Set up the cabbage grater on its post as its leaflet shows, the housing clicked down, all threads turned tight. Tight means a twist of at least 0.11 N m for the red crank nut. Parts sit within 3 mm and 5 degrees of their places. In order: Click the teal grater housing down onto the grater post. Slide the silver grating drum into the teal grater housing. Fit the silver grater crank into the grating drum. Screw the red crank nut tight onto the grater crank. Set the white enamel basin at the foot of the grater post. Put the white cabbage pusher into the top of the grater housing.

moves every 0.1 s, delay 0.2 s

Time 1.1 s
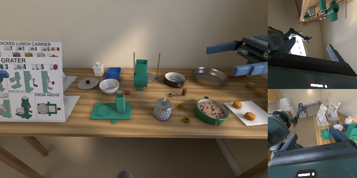C538 R549532319402518503502497600110e616572263 L417544300592523532479459589110e373587231 E496537

hold
B500501500
B501504501
B502508503
B504512504
B505516505
B506519506
B507523508
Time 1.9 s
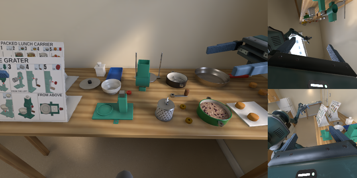C538 R549532319402518503502497600110e616572263 L417544300592523532479459589110e373587231 E496537

B508526509
B508529509
B509532510
B510534511
B511536512
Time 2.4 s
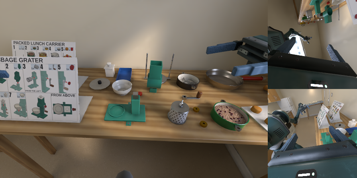C538 R549532319402518503502497600110e616572263 L417544300592523532479459589110e373587231 E496537

B511537512
B511538512
B511539512
B511539513
B511539513
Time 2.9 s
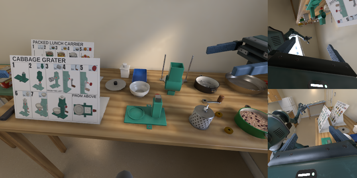C538 R549532319402518503502497600110e616572263 L417544300592523532479459589110e373587231 E496537

B511539513
B511538512
B511536512
B510534511
B509533510
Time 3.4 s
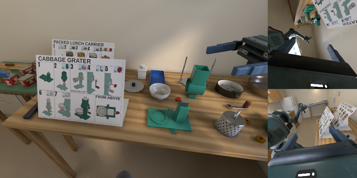C538 R549532319402518503502497600110e616572263 L417544300592523532479459589110e373587231 E496537

B509531510
B508528509
B507524508
B506521507
B505517506
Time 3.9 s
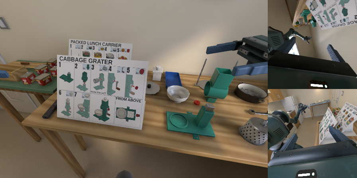C538 R549532319402518503502497600110e615572264 L417544300592523532479459589110e372587231 E496537

B504514504
B503510503
B502506502
hold
hold
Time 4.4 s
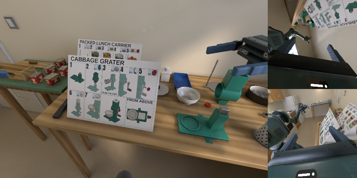C538 R549532319402518503502497600110e616572263 L417544300592523532479459589110e373587231 E496537

R501501501500500500485
R501505505502499497500
R502511511505497493500
R505518517508495490500
R507524521510494487500
